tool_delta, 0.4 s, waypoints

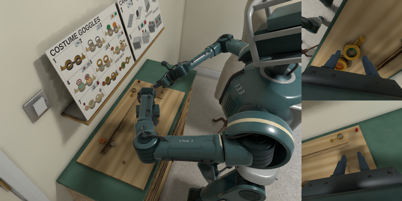R 37 825 951, -61 73 32, 46 0 89, 34. L -14 835 656, 0 100 0, -100 0 -4, 67. Base. Camera 911, 0 71 70, 100 0 0

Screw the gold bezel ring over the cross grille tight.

R500500500 L500500522500501478500 B500500500
